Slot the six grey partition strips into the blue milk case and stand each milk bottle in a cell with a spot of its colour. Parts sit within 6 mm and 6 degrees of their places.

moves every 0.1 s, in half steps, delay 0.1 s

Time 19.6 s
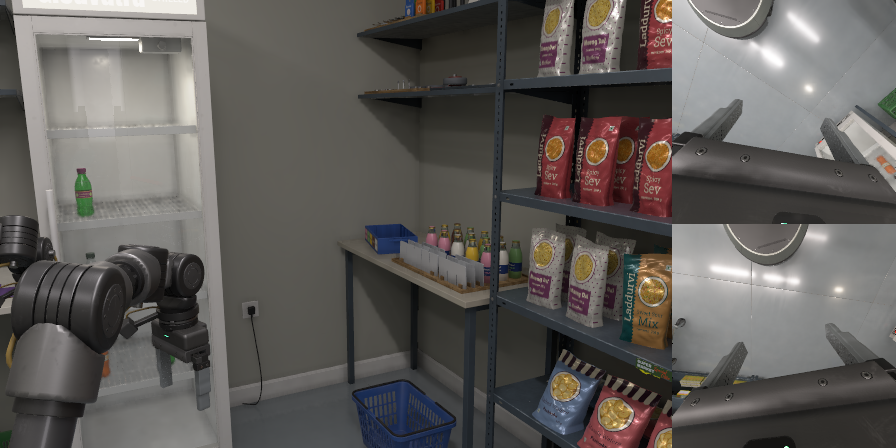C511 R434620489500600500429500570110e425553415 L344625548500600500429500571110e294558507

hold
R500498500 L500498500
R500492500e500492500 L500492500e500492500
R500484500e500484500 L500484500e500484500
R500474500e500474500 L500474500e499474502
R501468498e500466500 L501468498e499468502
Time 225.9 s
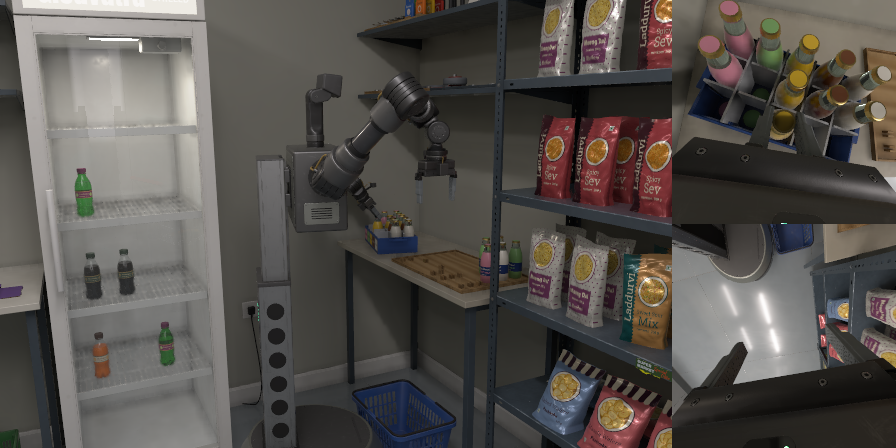C511 R580575720500600500591500542110e549493666 L554637978559579517528500404029e461563937

hold
hold
hold
L500498500500500500500
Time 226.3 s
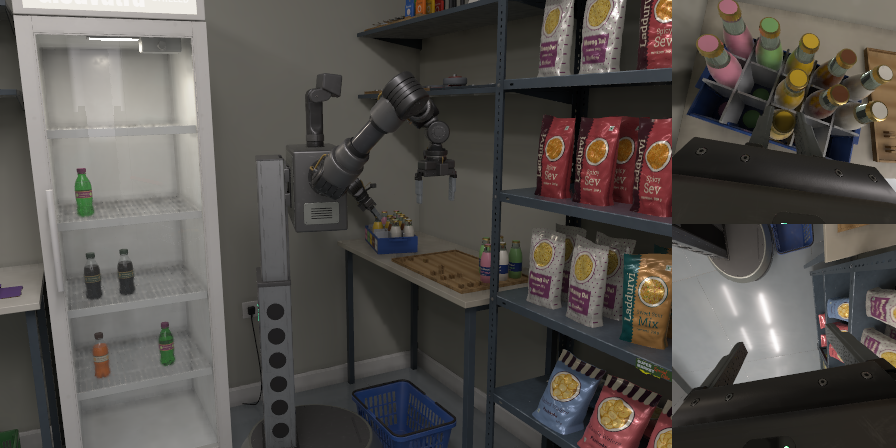C511 R580575720500600500591500542110e550493666 L554637977559579518528501404029e461563937

hold
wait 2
L500500500500500500523
hold
hold
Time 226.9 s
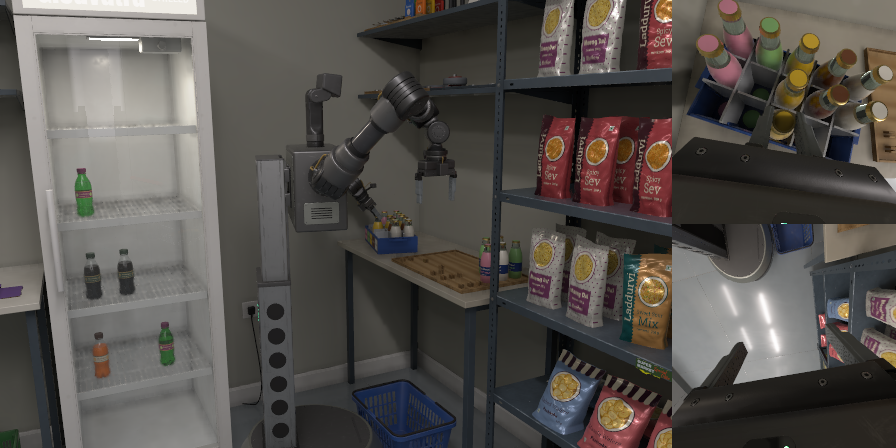C511 R580575720500600500591500542110e550493666 L554637978559579518528500404030e461563937

hold
hold
L498488499
L500472497
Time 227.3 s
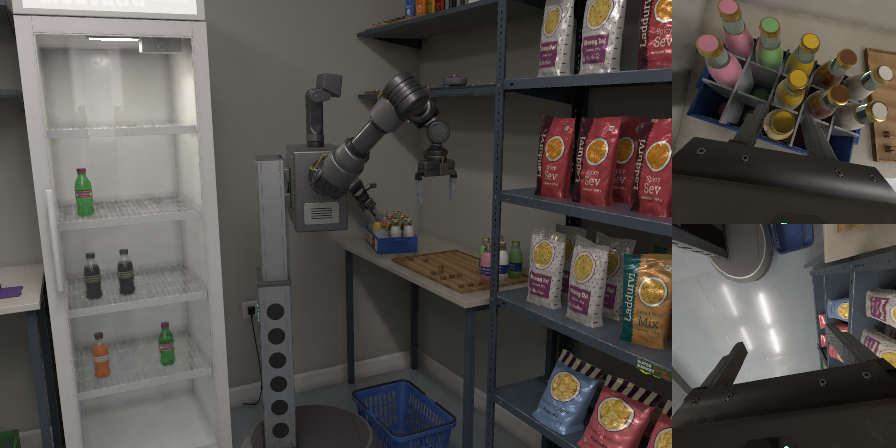C511 R580575720500600500591500542110e550493666 L554637978559579518528500404052e461563937

L514442488500502500500
L531418473499504502500
L563418446499508502500
L589438423498512503500
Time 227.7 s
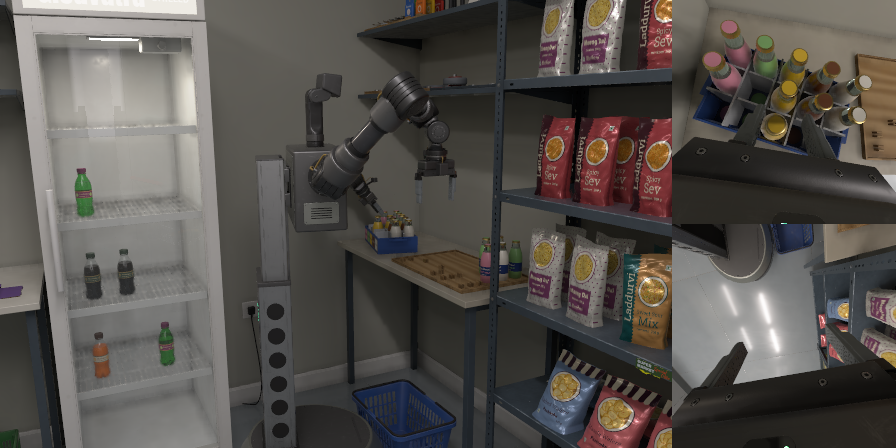C511 R580575720500600500591500542110e550493666 L558625974559579516527500404052e462561937

L606468406499514504500
L610488399499514504500
L608498395500514503500
L606500391498516503500
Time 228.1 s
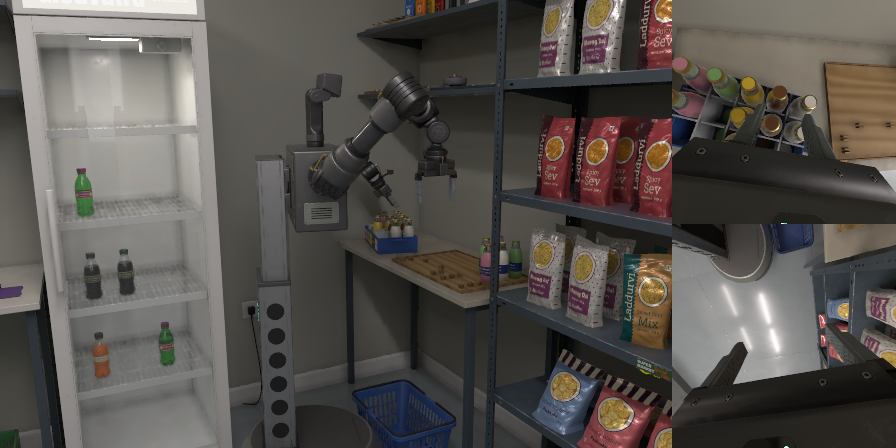C511 R580575720500600500591500542110e550493666 L578620956558580511518500402052e479554939

L605498390498516503500
L602498386499516504500
L599500384500516503500e612472476
L598500383500516503500e616470467
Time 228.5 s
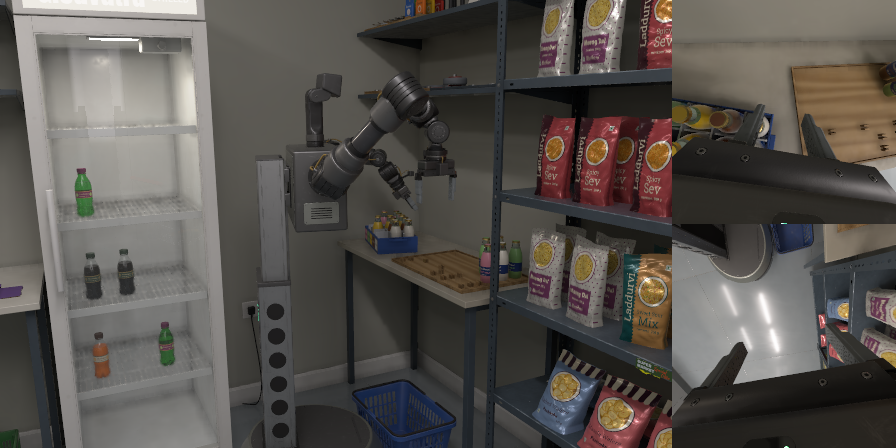C511 R580575720500600500591500542110e550493666 L598620934557582504507500400052e501548936

L592500384500514503500
L592498381500514503500
L588498379500514503500
L587498378500516503500
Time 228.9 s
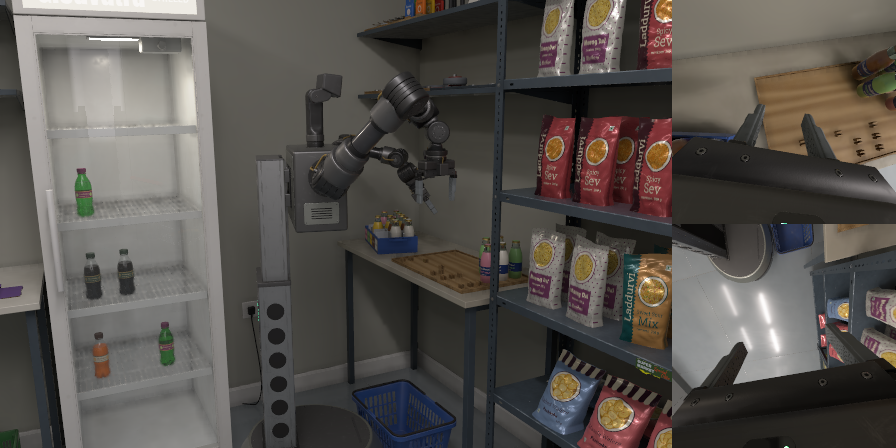C511 R580575720500600500591500542110e550493666 L617620911555583499497500400052e524544927

L582502374499516504500e607488429
L580502373499514504500e601492422
L576508372500514503500e596496416
L574514371500514503500e591504410
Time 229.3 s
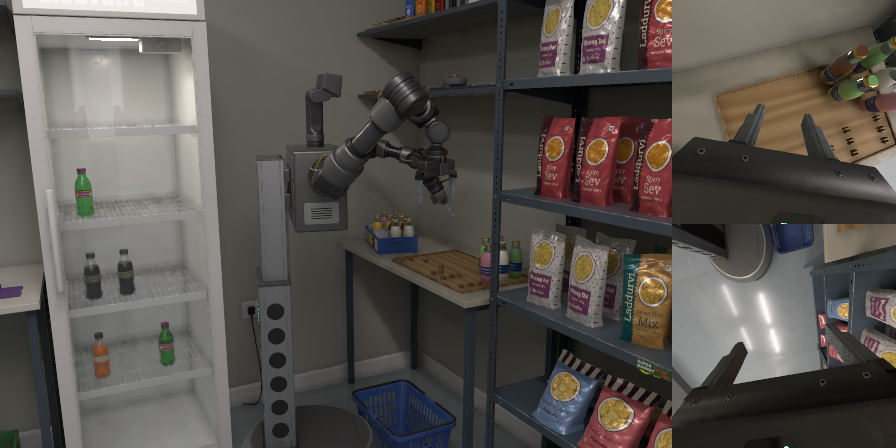C511 R580575720500600500591500542110e550493666 L633620886553585493487500401052e544542912

L571518369500516503500
L571516369500516503500
L563518373500514503500
L556518383502512501500
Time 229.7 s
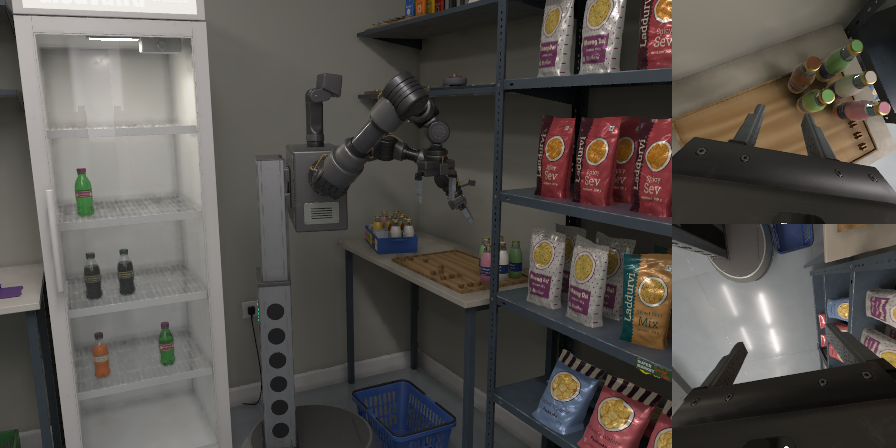C511 R580575720500600500591500542110e550493666 L647624861550586488477500403052e561545891

L541516411502508501500
L526514442500506500500
L512508472
hold
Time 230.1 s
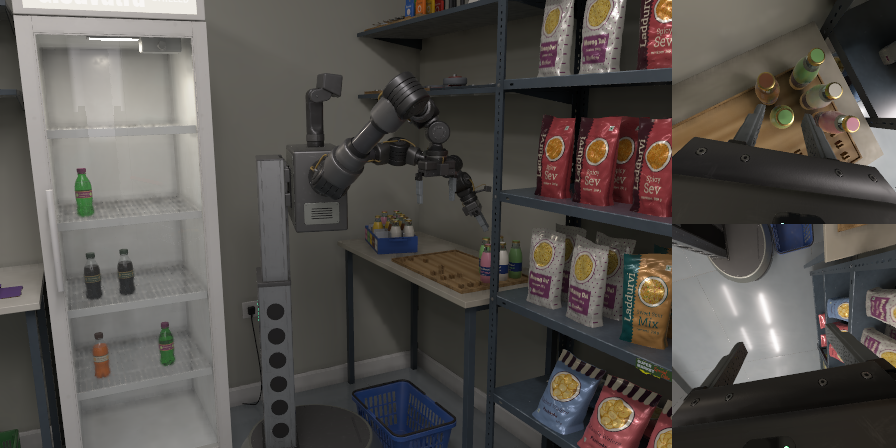C511 R580575719500600500591500542110e550493666 L655627845548587486472500404052e567548879

L500500500
hold
hold
hold
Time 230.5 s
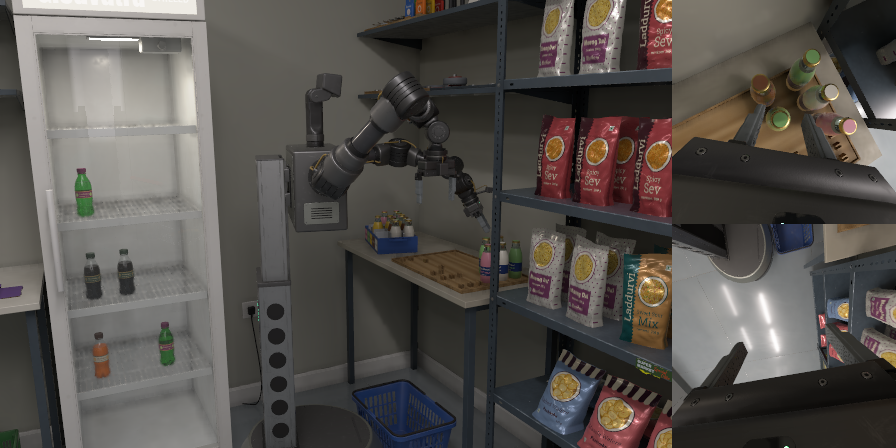C511 R580575720500600500591500542110e550493666 L655627844548586486472500404052e567548879

hold
L500500503
hold
L499500502
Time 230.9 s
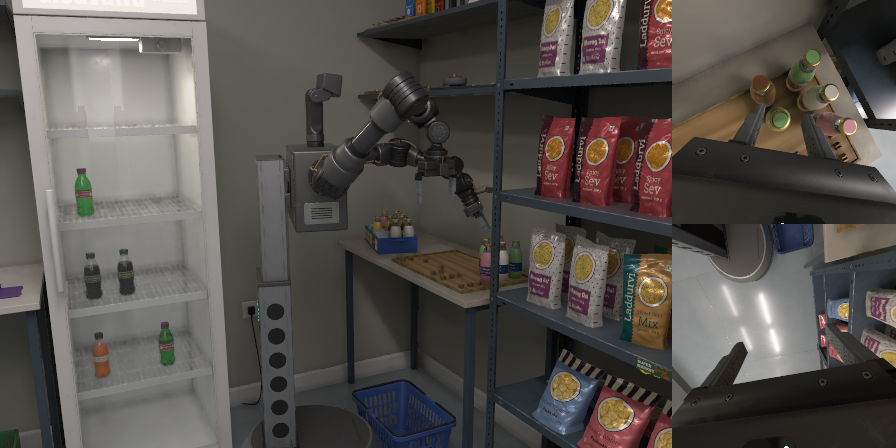C511 R580575720500600500591500542110e550493666 L655627844548586486472500404052e567548879

hold
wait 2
L500510500
L500522500
L500540500
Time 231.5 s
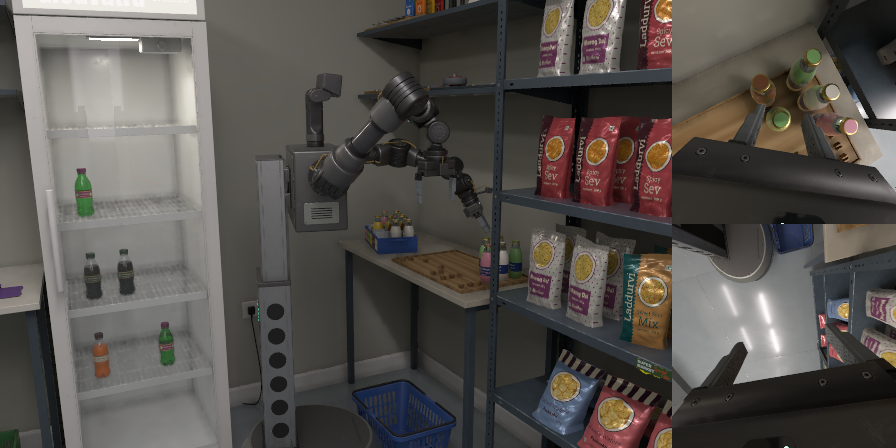C511 R580575720500600500591500542110e550493666 L655629844548586486472500404052e567550879

L500550500
L500548500
L500536500
L499516502
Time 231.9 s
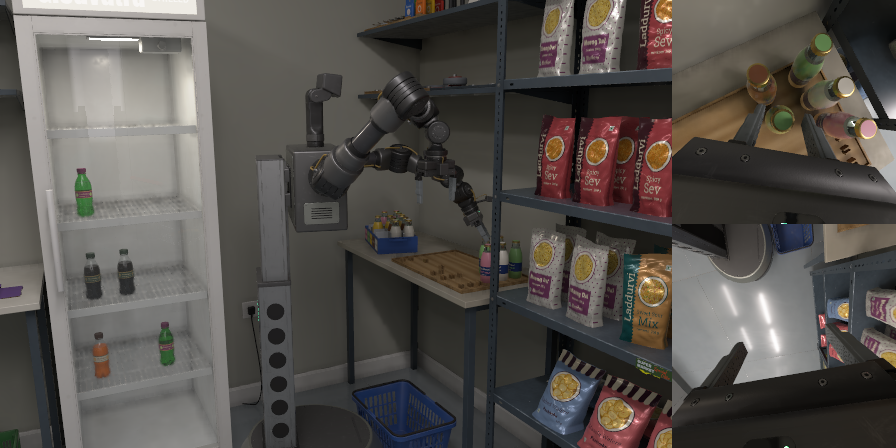C511 R580575720500600500591500542110e550493666 L655638844548586486472500404052e568555878

hold
hold
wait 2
L500500500500500500467
hold
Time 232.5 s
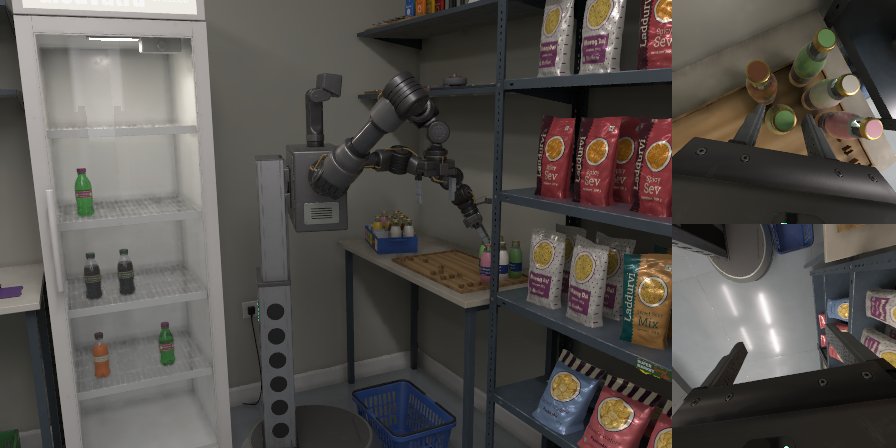C511 R580575720500600500591500542110e550493666 L655638844548586486472500404052e568556878

hold
hold
hold
hold
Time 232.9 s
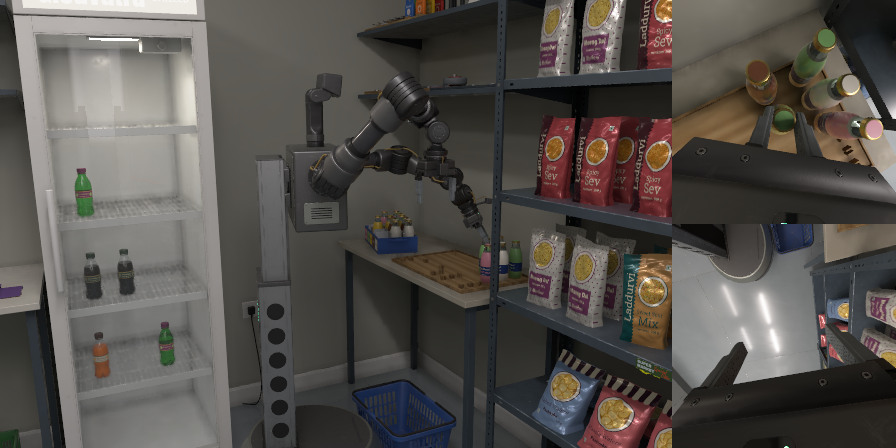C511 R580575720500600500591500542110e550493666 L655638844548586486472500404029e568556878

L500496500
L500492500
L500480500
L501462498
L497442508
L491424523500498500500
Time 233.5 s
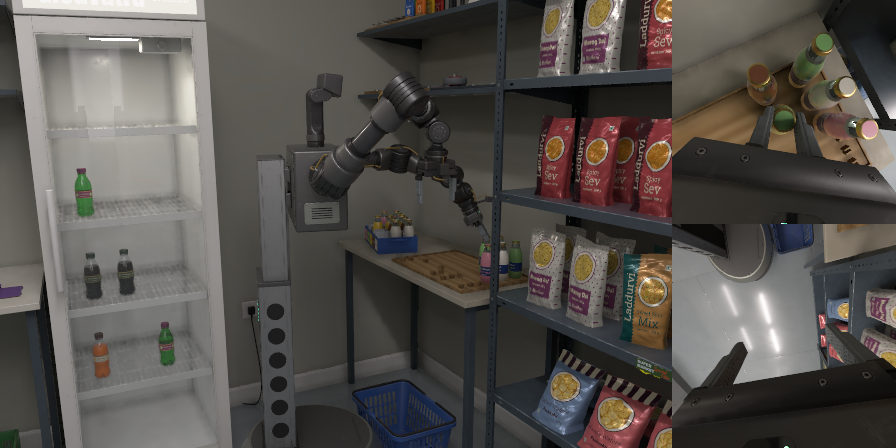C511 R580575720500600500591500542110e550493666 L655634844548587486472500404029e567552878

L481416555500492500500e474438548
L469426588500486500500e461444568
L457442619500482500500e449456586
L451452632498482499500e437466595
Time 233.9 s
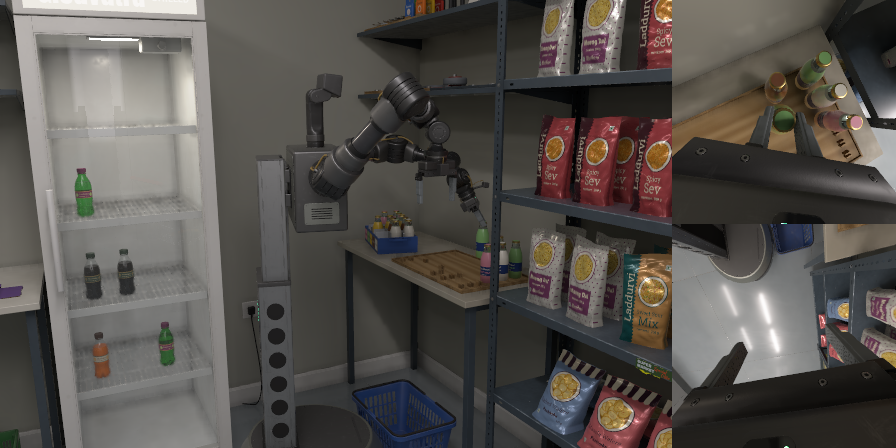C511 R580575720500600500591500542110e550493666 L651620857548587489478500403029e561542891

L447460634500482500500
L444460634500480500500
L444458632501480498500
L440458629501480498500
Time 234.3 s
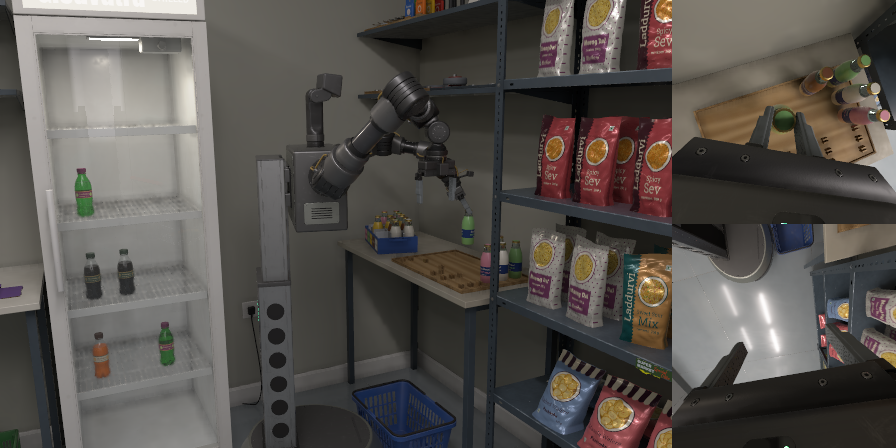C511 R580575720500600500591500542110e550493666 L641612883550587495491500400029e547537908

L438460630500480500500
L436460629500480500500
L434462627500478500500e423484553
L430464627500478500500e424488549
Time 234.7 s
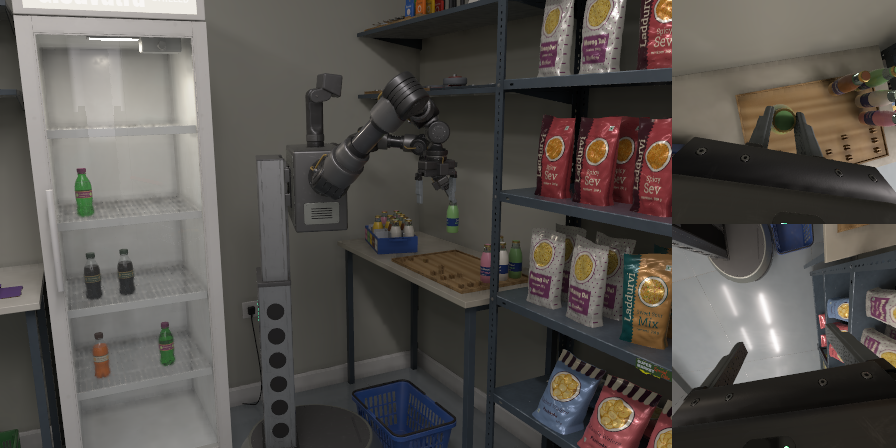C511 R580575720500600500591500542110e550493666 L628605909550587502504500400029e532535920

L428468626500480500500e422494545
L423474627500480500500e421500542
L421478625501480498500
L419478624501478498500
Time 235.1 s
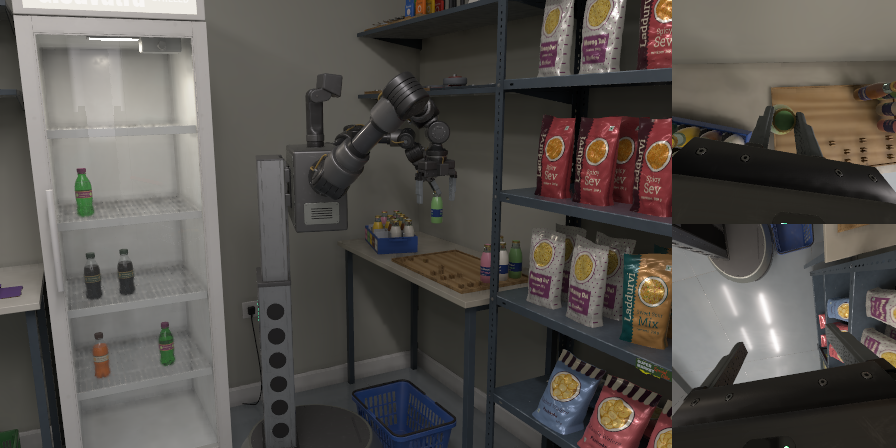C511 R580575720500600500591500542110e550493666 L614599934549587509518500402029e517534928

L415480624500478500500
L415478621500478500500
L412478617500480500500
L411476616501478498500
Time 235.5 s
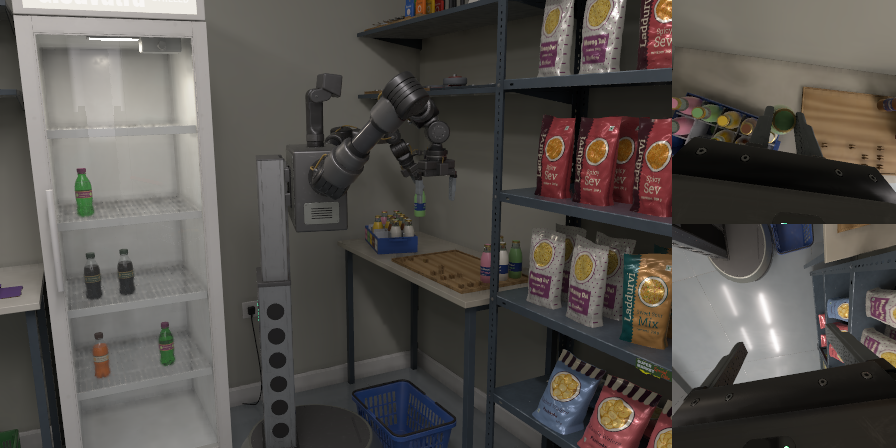C511 R580575720500600500591500542110e550493666 L598596958548586516532500405029e504536934

L406480615500478500500
L406484612500480500500e454502509
L405500609500480500500
L410524603501480498500
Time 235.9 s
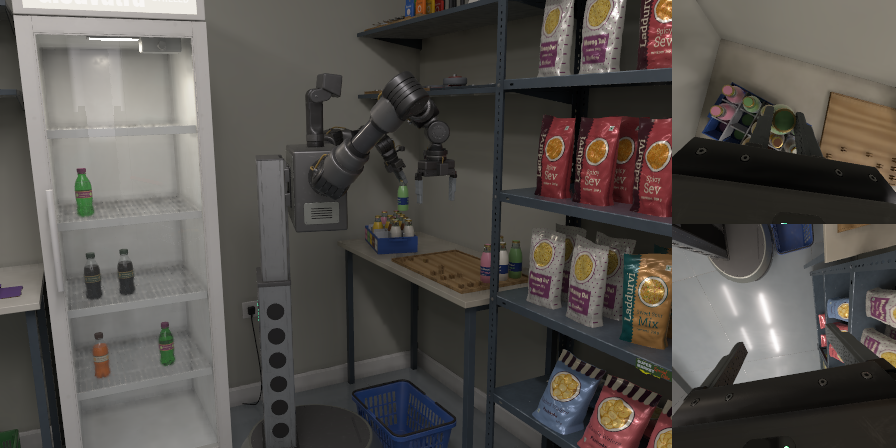C511 R580575720500600500591500542110e550493666 L579593981545587522545499411029e494538936

L425556582503484500500
L453582553502490501500
L477584525
L494564505500498500500
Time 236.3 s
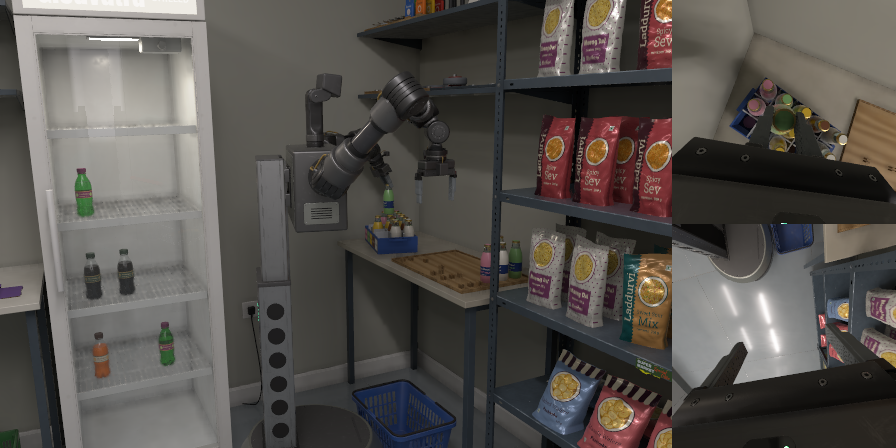C511 R580575720500600500591500542110e550493666 L567605995543586527553500415029e490545938

L500536497
hold
hold
hold
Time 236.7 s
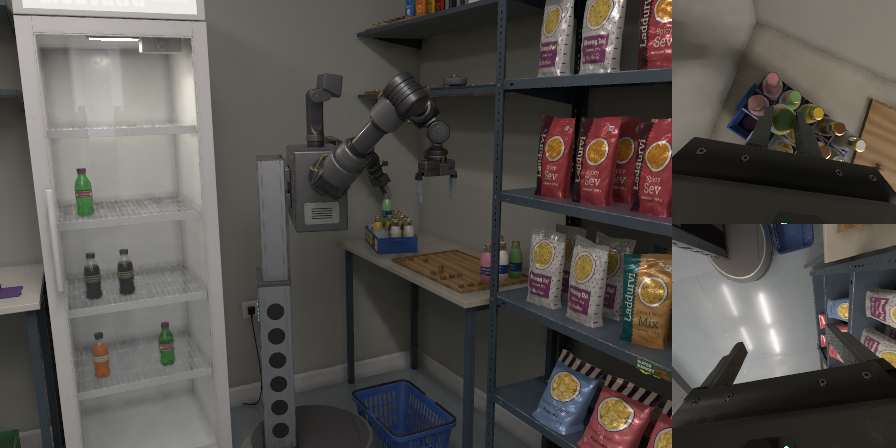C511 R580575720500600500591500542110e550493666 L566613996543586527554500416029e489547938

hold
hold
hold
L500496497
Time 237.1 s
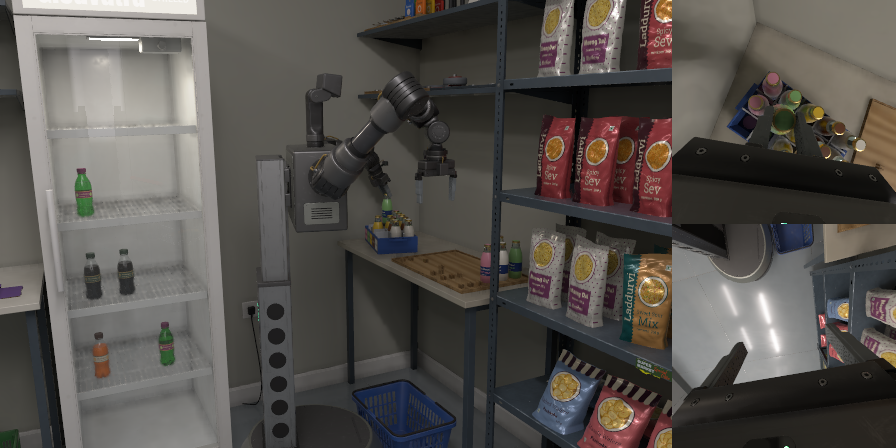C511 R580575720500600500591500542110e550493666 L566613996543586527554500416029e489547938

L499494494
hold
L500496497
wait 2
L500504500
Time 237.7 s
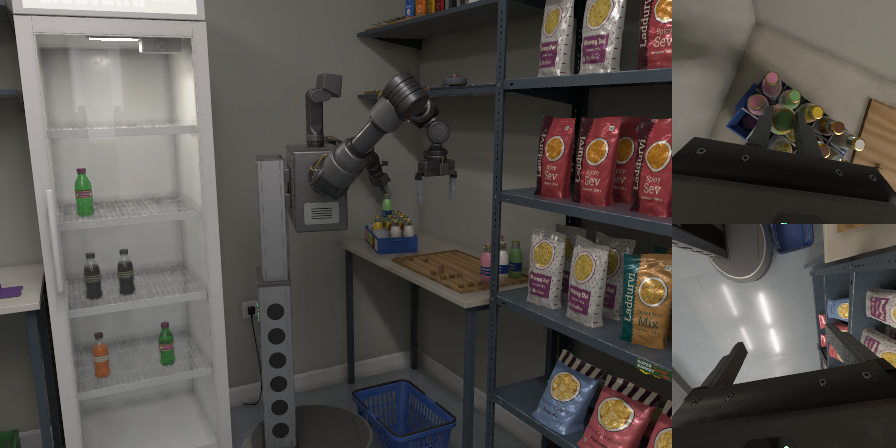C511 R580575720500600500591500542110e550493666 L566612995543586527554500416029e489547938

L500514500
L500526500
L501534498
L500540497
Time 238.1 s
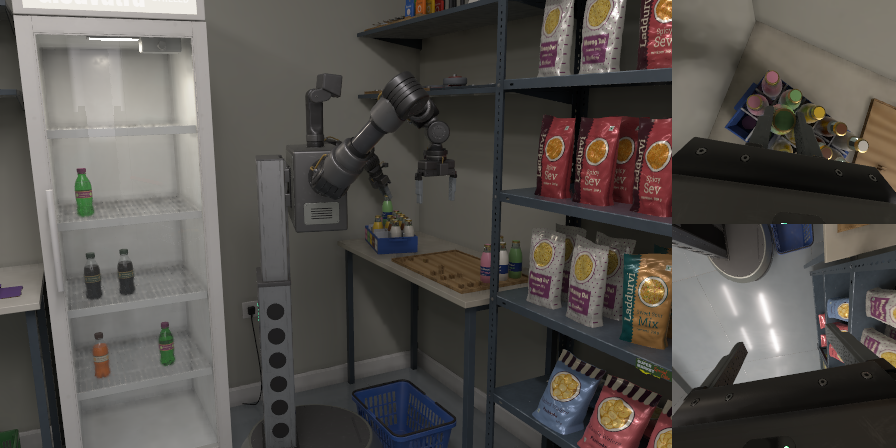C511 R580575720500600500591500542110e550493666 L567616995543586527554500416029e489549938

L498546499
L498554499
L498564499
L500564497
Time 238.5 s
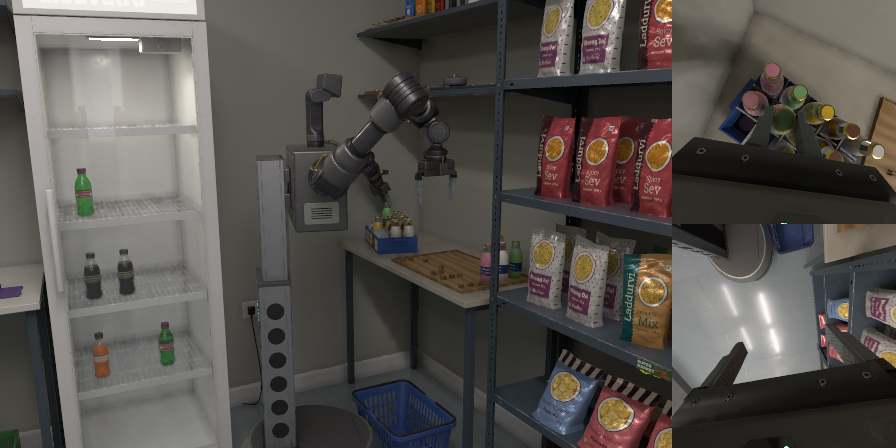C511 R580575720500600500591500542110e550493666 L567627995543586527554500416029e490552938

L500554497
L498536499
L498520499
L498508499
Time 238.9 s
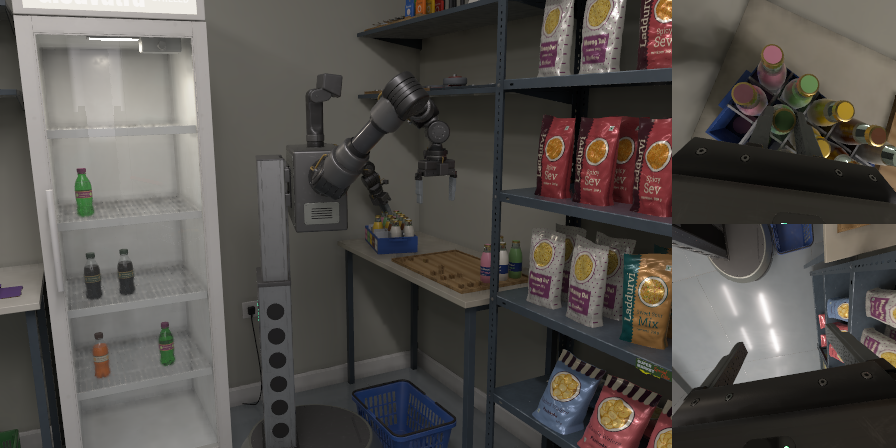C511 R580575720500600500591500542110e550493666 L567637995543586527554500416029e492555938

hold
hold
hold
L500500500500500500523
hold
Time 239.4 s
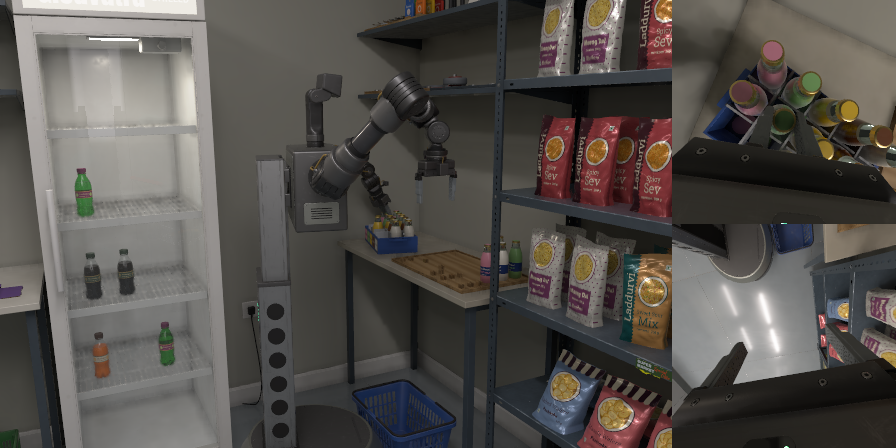C511 R580575720500600500591500542110e550493666 L567638995543586527554500416029e493555938

hold
hold
hold
hold
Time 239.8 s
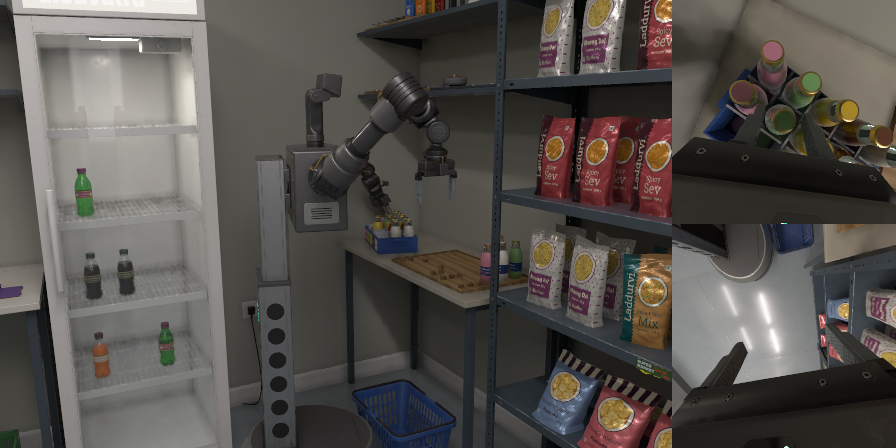C511 R580575720500600500591500542110e550493666 L567638995543586527554500416052e493555938

L498496499
L498484499
L502466497
L515438486500502500500
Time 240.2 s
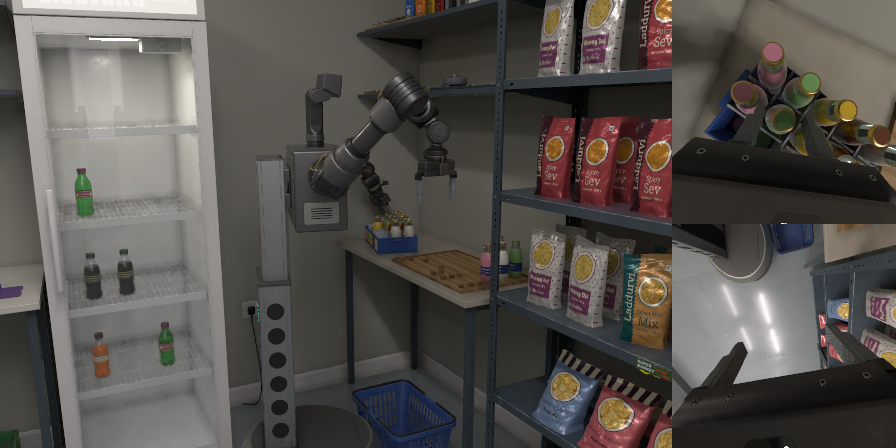C511 R580575720500600500591500542110e550493666 L567635995543586527554500416052e492555938

L534418470500504500500
L562420443501508498500
L585440421501512498500
L600468404501514498500
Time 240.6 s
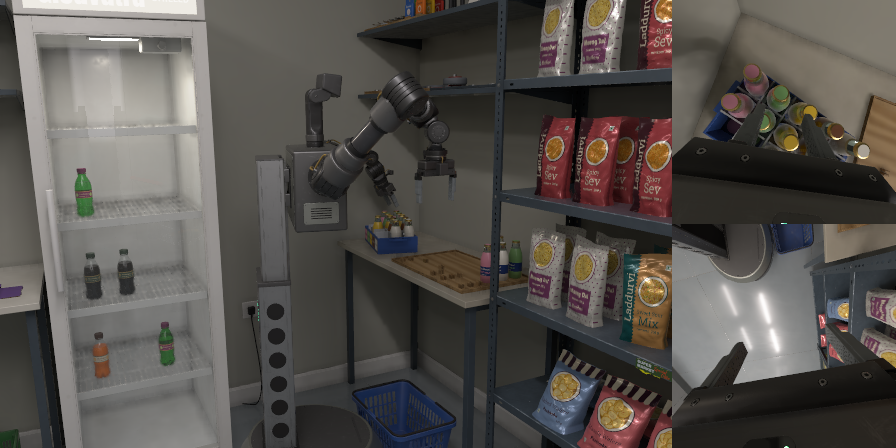C511 R580575720500600500591500542110e550493666 L577621986545586526549500413052e493550938

L606488399501514498500
L605498393501514498500
L602500391502514497500
L600498390501514496500
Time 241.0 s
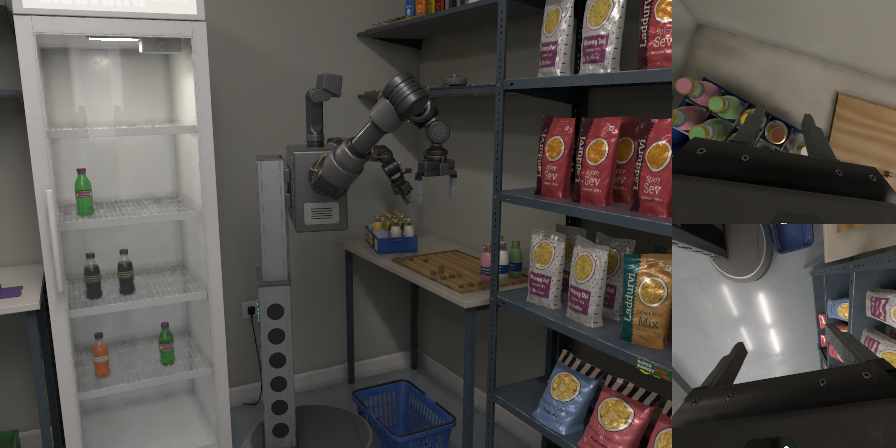C511 R580575720500600500591500542110e550493666 L598619965548585522541501409052e505548935

L597500387501514496500
L598498386500514497500
L594500385500514497500
L593498382501516496500
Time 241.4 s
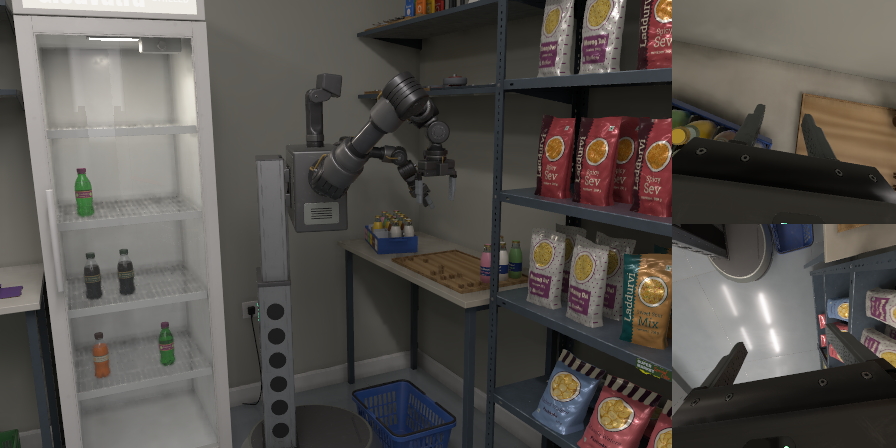C511 R580575720500600500591500542110e550493666 L617619943552584518533500405052e520547929

L589500381501516496500
L587498380502514497500e581490447
L585498376500514497500
L583496375501514496500
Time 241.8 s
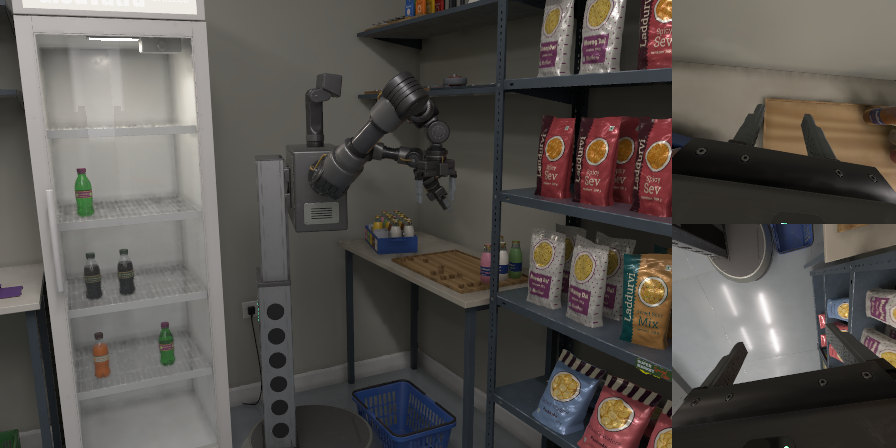C511 R580575720500600500591500542110e550493666 L634619920555582513523500403052e536546919

L579500375501514496500
L576502375501514496500
L575508374500516497500
L573512373500514497500
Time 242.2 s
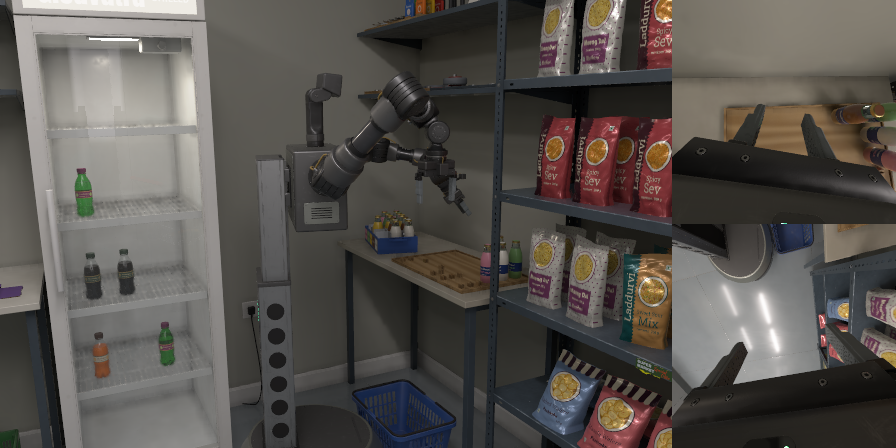C511 R580575720500600500591500542110e550493666 L649620895558581507513500401052e551547905

L570516370502514497500
L566516368501514496500
L565518370501514496500
L559516378500514497500
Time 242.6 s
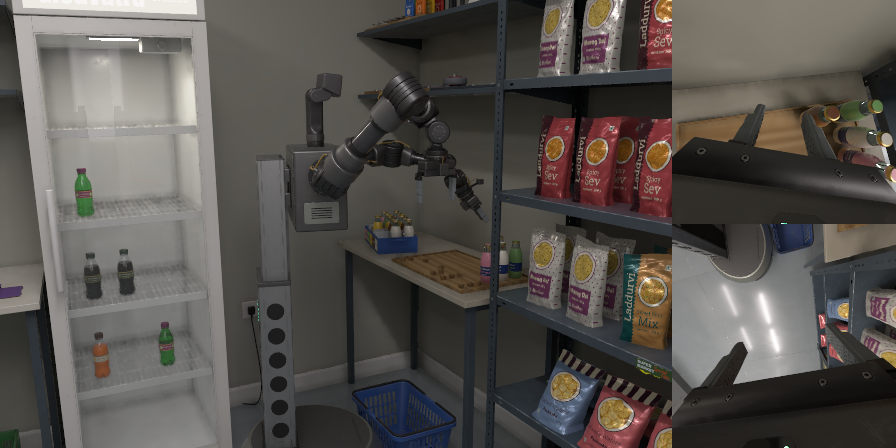C511 R580575720500600500591500542110e550493666 L663623870560580502504500400052e564552887

L550516388500512497500
L534514421500508497500
L521514449
L511506478501502498500
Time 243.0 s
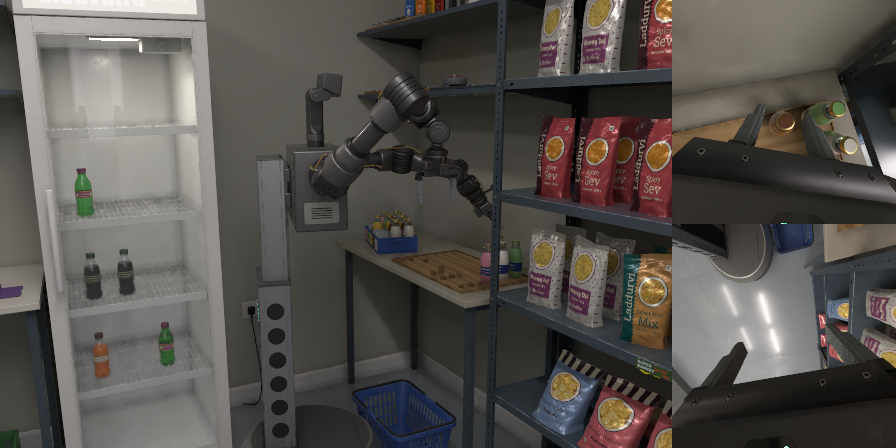C511 R580575720500600500591500542110e550493666 L670626852561579498498500400052e570556871

hold
hold
L499500502
hold
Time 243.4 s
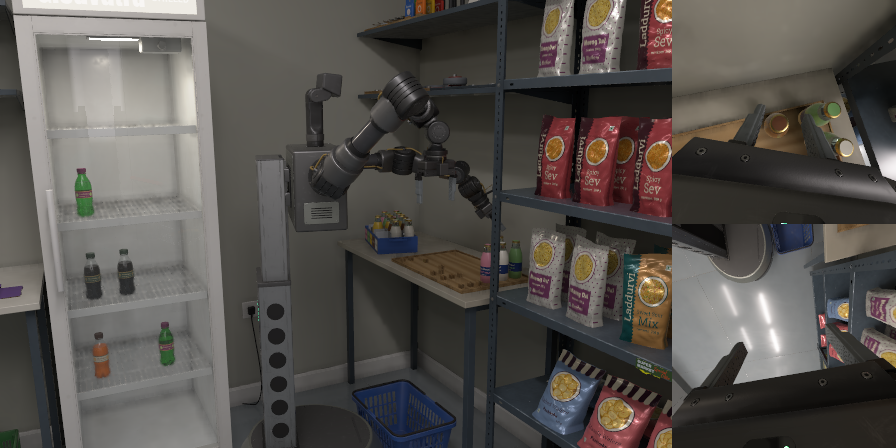C511 R580575720500600500591500542110e550493666 L671627851562579498497500400052e570556870

hold
hold
L499502502
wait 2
L499500502
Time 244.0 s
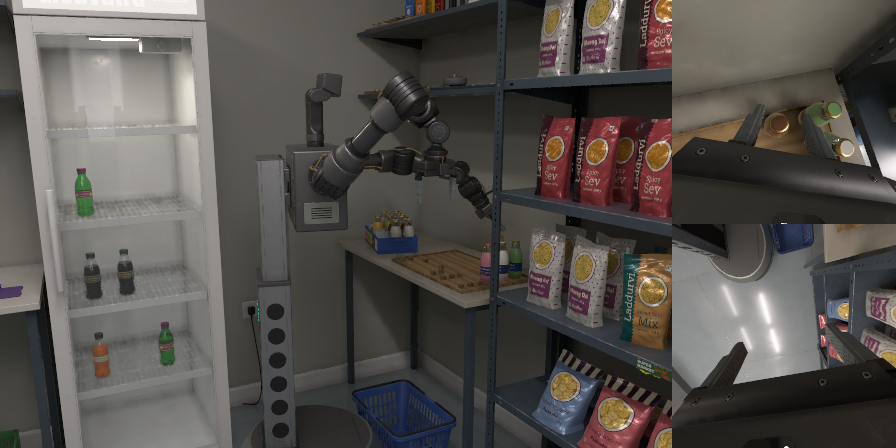C511 R580575720500600500591500542110e550493666 L671627851562579498497500400052e570556870

hold
hold
L500508500
L500520500
L500540500
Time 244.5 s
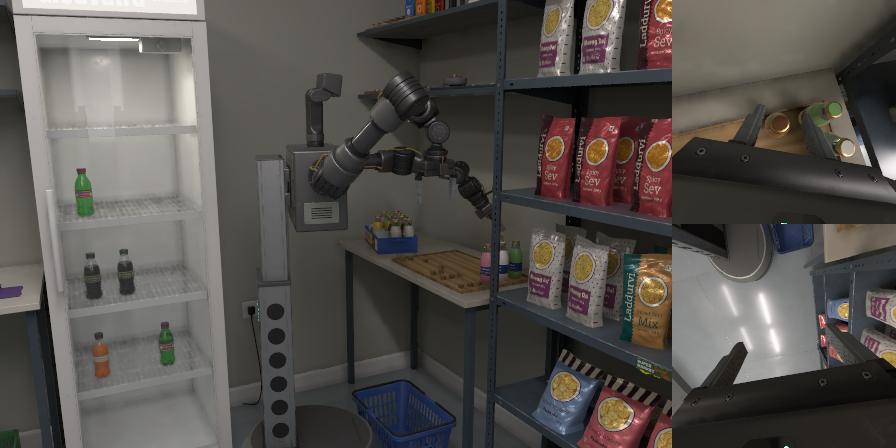C511 R580575720500600500591500542110e550493666 L671628852562579498497500400052e570557870

L500552500
L500548500
L500534500
L500516500
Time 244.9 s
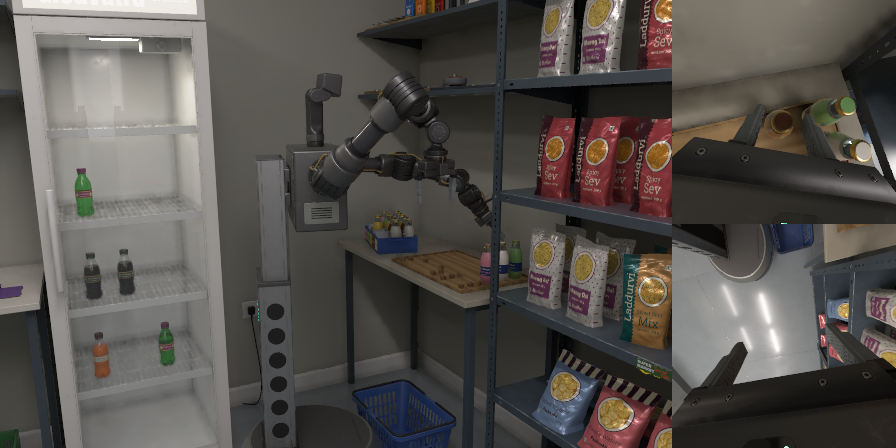C511 R580575720500600500591500542110e550493666 L671637852561579498497500400052e571563868

hold
hold
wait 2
L500500500500500500467
hold
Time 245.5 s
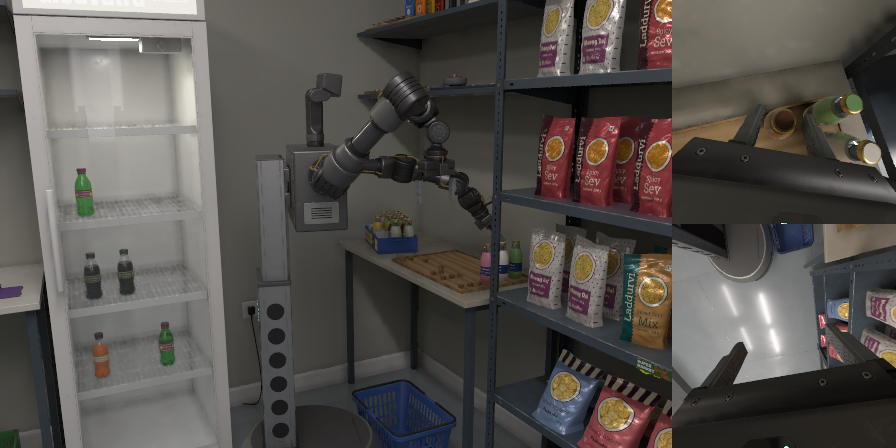C511 R580575720500600500591500542110e550493666 L671638852562579498497500400052e570564868

hold
hold
hold
hold
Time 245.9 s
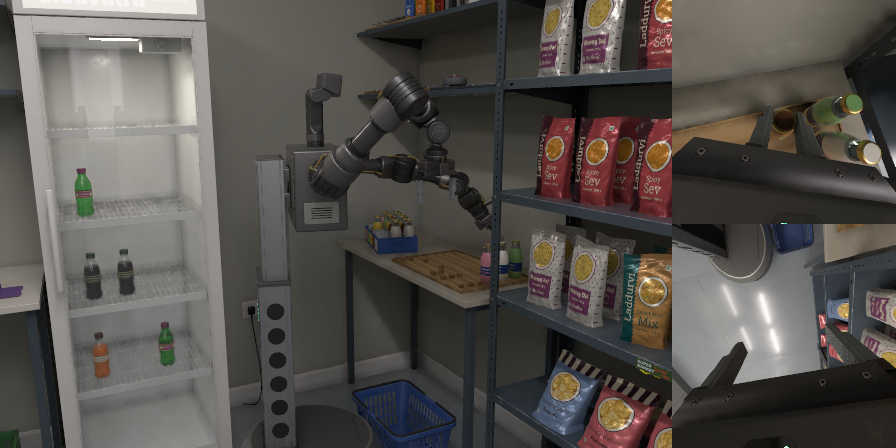C511 R580575720500600500591500542110e550493666 L671638852562579499497500400029e571564868

L500496500
L500492500
L500480500
L500462500
L494442508
L485422521e489440546
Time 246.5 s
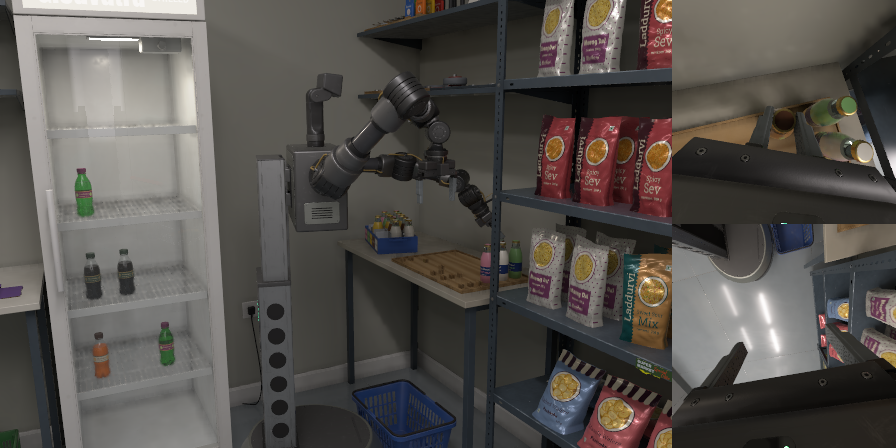C511 R580575720500600500591500542110e550493666 L671633852561579498497500400029e570560869

L468416549498498499500e477432574
L447426578498496499500e459436603
L429442604500494500500
L419452614500494500500
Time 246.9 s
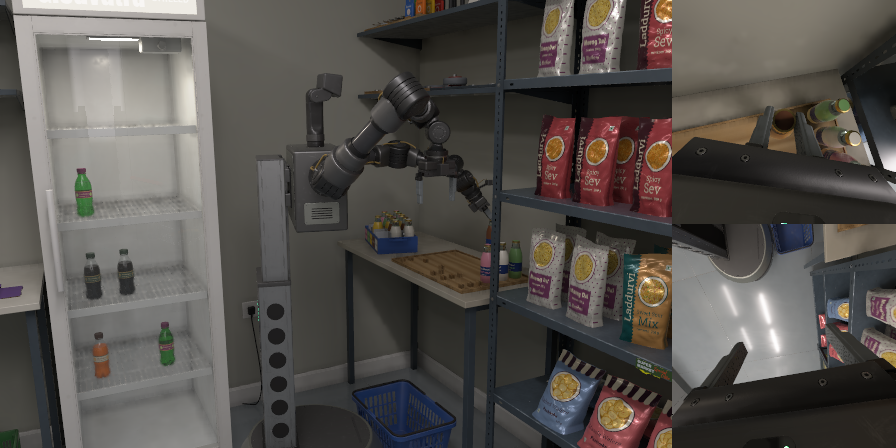C511 R580575720500600500591500542110e550493666 L662619865562579500499500400029e563548887

L411458619500494500500
L410460617500494500500
L409460612500494500500
L405460609500494500500
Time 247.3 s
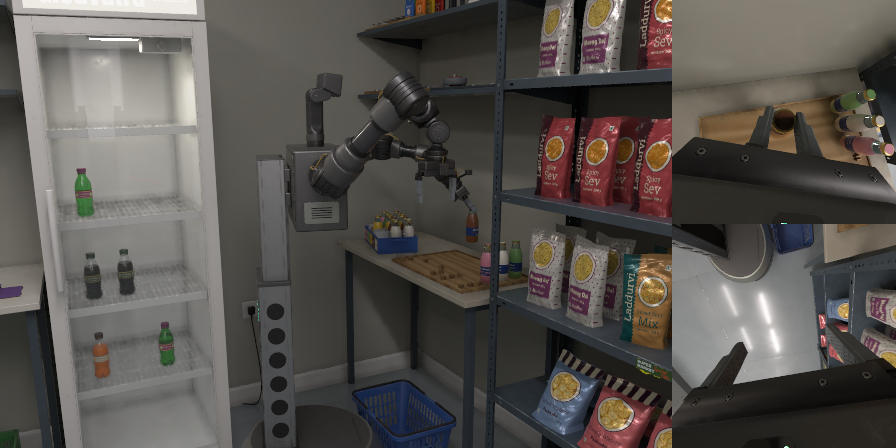C511 R580575720500600500591500542110e550493666 L645611888561579502504500400029e546542909

L402460607500494500500
L399458608500494500500e391482577
L398458606501494498500e387484570
L398460602501494498500
